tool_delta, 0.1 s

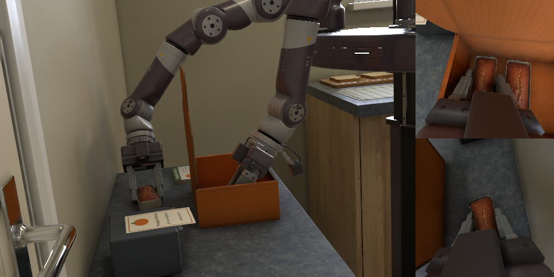R -173 378 1099, 9 79 -61, -99 0 -15, 47. L 12 367 991, -60 77 -20, -9 18 98, 55. Base. Camera 398, -2 23 97, 100 9 0

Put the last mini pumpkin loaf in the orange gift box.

R500500500500500500488 L500500500 B500500500
